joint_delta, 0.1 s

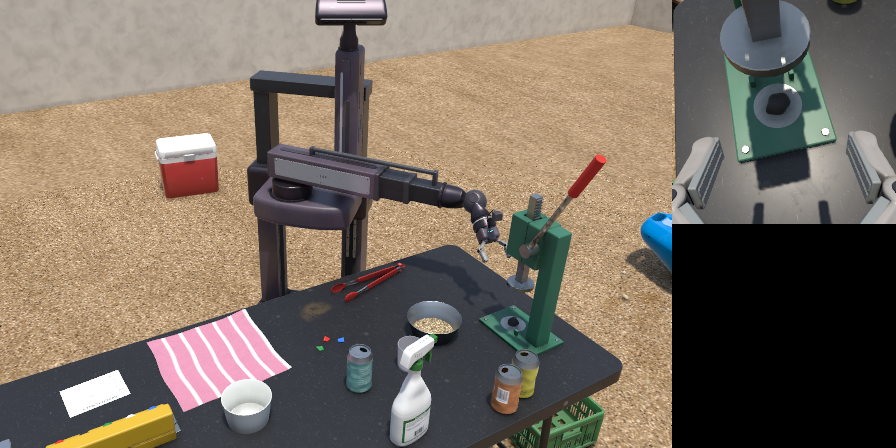R joints -79 78 80 -45 -54 60, 301 717 178, 67 47 -57, 57 -82 0, 70. Torso joints 530. Camera 1941 657 1160, -85 -22 -48, -26 97 1

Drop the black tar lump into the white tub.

R500500500502499499500 T474
